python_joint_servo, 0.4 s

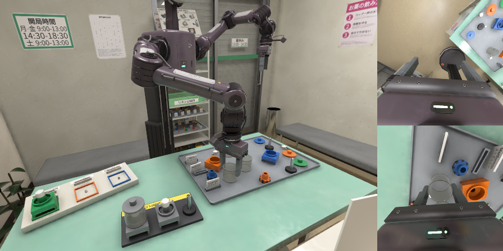R joints 69 51 -89 79 -72 -10 42, 507 -313 51, 0 0 -100, -96 26 0, 57. L joints 145 43 -137 100 -80 36 134, 483 285 376, 0 0 -100, 0 -100 0, 110. Torso joints 846. Base. Camera 698 -882 452, -51 79 -35, 85 53 -5
right.servo_j([1.208, 0.882, -1.553, 1.380, -1.261, -0.173, 0.736])
right.gripper.move(0.057)
left.servo_j([2.530, 0.744, -2.383, 1.746, -1.395, 0.625, 2.346])
left.gripper.move(0.110)
torso.move(0.846)
base.move(0.000, 0.000, 0.000)

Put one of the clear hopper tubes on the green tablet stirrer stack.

right.servo_j([1.259, 1.072, -1.499, 1.589, -1.364, -0.151, 0.765])
right.gripper.move(0.047)
left.servo_j([2.531, 0.745, -2.383, 1.749, -1.396, 0.625, 2.348])
